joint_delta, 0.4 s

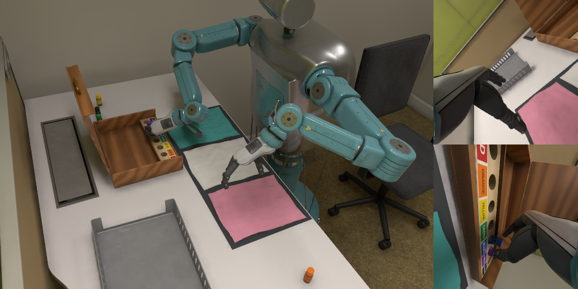R joints 102 5 -117 91 -140 102 -116, 574 -125 64, 13 -79 -59, 98 18 -2, 21, tips 15 22 124, 15 73 126, 6 43 74. L joints 29 86 -2 135 70 -77 46, 447 350 201, 0 0 -100, -100 0 0, 96, tips 15 12 123, 21 -106 124, 4 -106 125. Torso joints 199. Base. Camera 865 978 955, -35 -68 -65, -91 42 5

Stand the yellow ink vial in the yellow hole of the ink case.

R561547540549539502479501t500500500i500500500m500501500 L511494492500498493499500 B500500500
